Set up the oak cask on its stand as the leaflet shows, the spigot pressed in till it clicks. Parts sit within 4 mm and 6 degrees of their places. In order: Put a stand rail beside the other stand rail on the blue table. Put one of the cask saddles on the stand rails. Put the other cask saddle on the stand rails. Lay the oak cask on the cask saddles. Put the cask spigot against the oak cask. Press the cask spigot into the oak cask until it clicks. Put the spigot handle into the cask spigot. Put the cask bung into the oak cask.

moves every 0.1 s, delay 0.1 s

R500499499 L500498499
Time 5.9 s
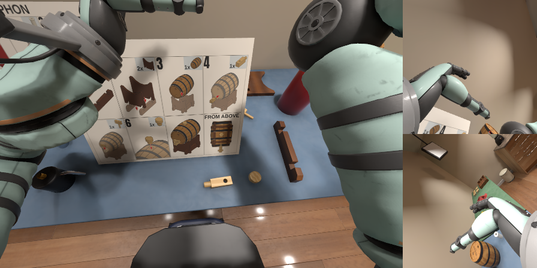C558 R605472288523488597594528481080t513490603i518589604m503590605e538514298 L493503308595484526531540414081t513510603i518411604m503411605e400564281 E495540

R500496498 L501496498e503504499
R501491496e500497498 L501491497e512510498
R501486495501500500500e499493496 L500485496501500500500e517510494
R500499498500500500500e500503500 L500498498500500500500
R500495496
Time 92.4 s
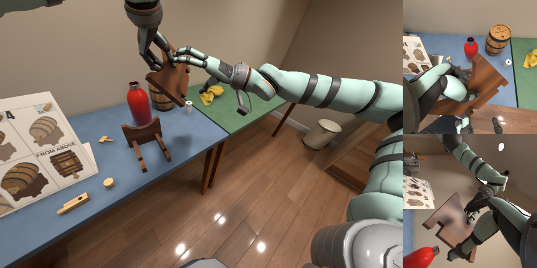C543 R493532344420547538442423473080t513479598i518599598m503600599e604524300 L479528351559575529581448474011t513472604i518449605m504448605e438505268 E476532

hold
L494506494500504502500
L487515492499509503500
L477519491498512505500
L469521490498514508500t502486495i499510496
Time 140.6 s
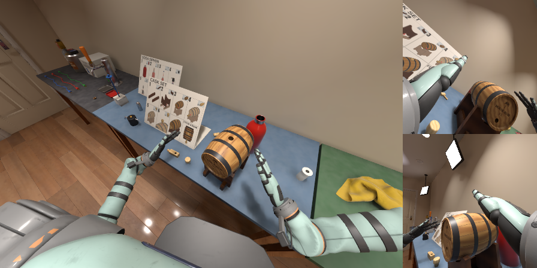C548 R532600298419529550522435573025t546587563i522621581m504628586e620560257 L468612332595486472477531408023t547413562i522380582m504374589e415620251 E518545

B494559522
B494554520
R501499499 B495546517
B497536513
B498524509
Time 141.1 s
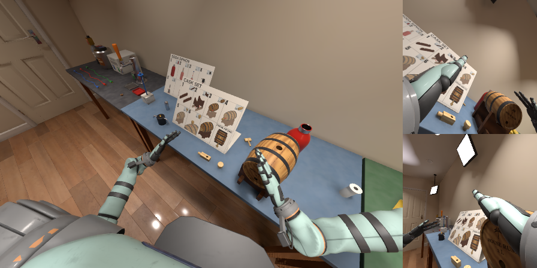C548 R533600298419529550521435573025t546587563i522621581m504628586e622560256 L469612332595485472477531408023t547413562i522380582m504374589e417620251 E518545

B499511505
hold
hold
hold
hold
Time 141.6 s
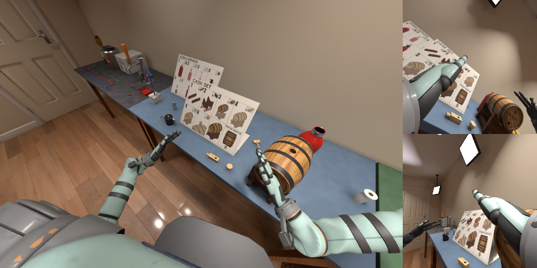C548 R533600298419529550522435573025t546587563i522621581m504628586e620560256 L469612332595486472477531408023t547413562i522380582m504374589e415620252 E518545

hold
hold
hold
hold
hold
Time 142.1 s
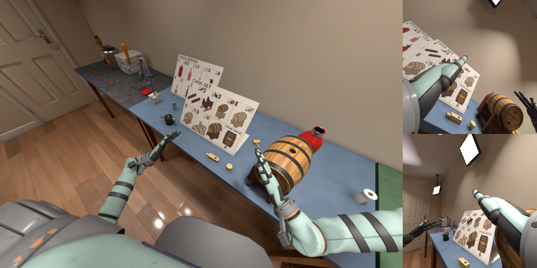C548 R532600298419529550522435573025t546587563i522621581m504628586e621560257 L469612332595486472477531408023t547413562i522380582m504374589e416620251 E518545

Lt504503501i499502502m500498498
Lt517520513i496509510m499524514
Lt516545528i493521517m500567511
Lt495569539i492527519m501583485
Lt457579531i494523513m502564460
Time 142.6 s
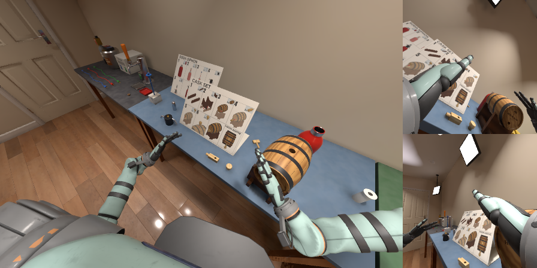C548 R532600298419529550522435573025t546587563i522621581m504628586e620560257 L469612332595486472477531408022t561429573i519388590m503399604e416620252 E518545

Lt453557518m502528462
Lt465536502
Lt486516497m500501494
Lt492508498m500501497
Lt495503499
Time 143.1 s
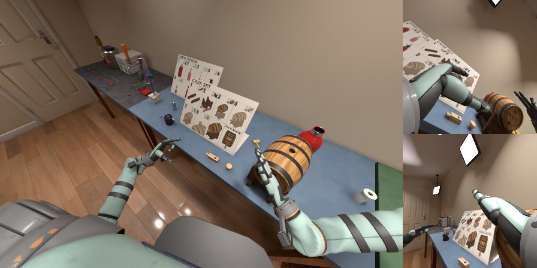C548 R532600298419529550522435573025t546587563i522621581m504628586e620560257 L469612332595486472477531408058t518508604i513411603m505463564e415620252 E518545

hold
L500499499500500501500t498492501i500510502
L502499500502499505500t499488501i500516502
L504499501503498510500t500487501i500517502
L505498502504497514500t500488500i500513500
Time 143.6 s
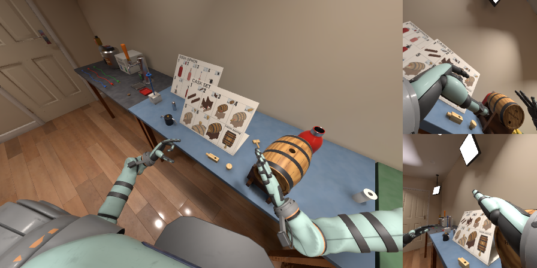C548 R532600298419529550522435573025t546587563i522621581m504628586e620560257 L469612332595489472477532408050t513504604i513419605m505464562e415620252 E518545

L504497502505497516500t500488500i500504500
L503495502505497517500t500494500i500504500
L502493502506496518500t500495500i500503500
L501491502506496518500t501493500i501509500
L500490502506497517500t500501500i500501500
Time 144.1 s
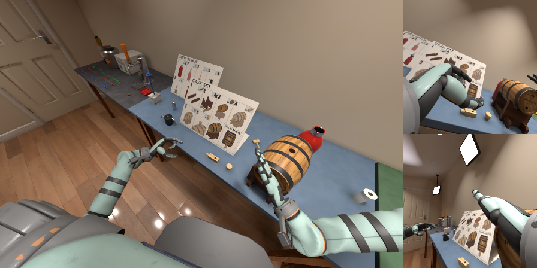C548 R532600298419529550522435573025t546587563i522621581m504628586e620560257 L472612334595521479473532409030t513491605i513432606m505464562e408617252 E518545

L500490502506497517500t500496500i500505500
L501490502506496517500t500501500i500497500
L503491502507497517500i500498500e487491509
L504491502507497518500e490492511
L505492502507497518500
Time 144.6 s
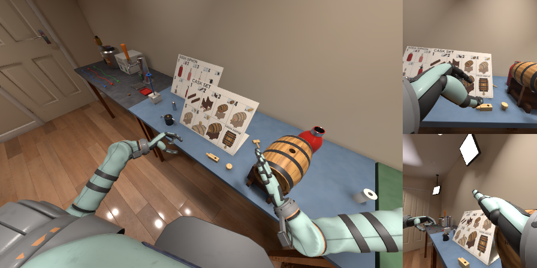C548 R532600298419529550522435573025t546587563i522621581m504628586e620560257 L472609336584553489467533411026t513488605i513435606m505464562e399611256 E518545

L506494502507497517500
L508496502507497517500
L510498502507497518500
L513499501507498518500e509503519
L515501501507498517500e514506520
